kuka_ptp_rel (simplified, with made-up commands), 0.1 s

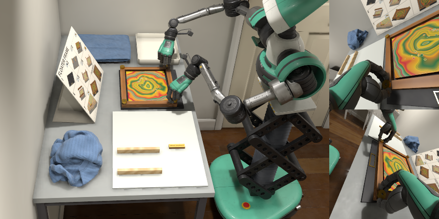R joints 78 77 -88 85 125 -58 -75, 481 -379 49, 0 1 -100, 39 92 0, 21, tips 15 26 124, 24 61 126, 7 62 126, -10 40 66, -21 39 59. L joints 64 3 -77 88 18 -103 95, 485 -87 49, 1 -1 -100, -92 -38 0, 20, tips 15 -28 124, 24 -62 126, 6 -64 126, -10 -41 66, -21 -39 60. Torso joints 235. Base. Camera 820 1509 1300, -14 -76 -63, -99 12 7

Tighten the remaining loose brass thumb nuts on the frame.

R: PTP_REL {A1 -0.19, A2 2.65, A3 -0.66, A4 4.62, A5 -5.40, A6 6.33, A7 12.11}
R: GRIP(5.1)
R: SET_thumb({thumb_x -0.1, thumb_y 5.2, thumb_z -0.4})
R: SET_index({index_x -0.7, index_y 1.1, index_z -0.6})
R: SET_middle({middle_x 0.2, middle_y 3.3, middle_z -0.8})
L: PTP_REL {A1 0.60, A2 3.16, A3 -0.72, A4 2.82, A5 1.31, A6 6.00, A7 -6.72}
L: GRIP(5.5)
L: SET_thumb({thumb_x 0.1, thumb_y -5.1, thumb_z -0.9})
L: SET_middle({middle_x 0.0, middle_y 3.0, middle_z -0.7})
L: SET_ring({ring_x 0.0, ring_y 0.1, ring_z -1.1})
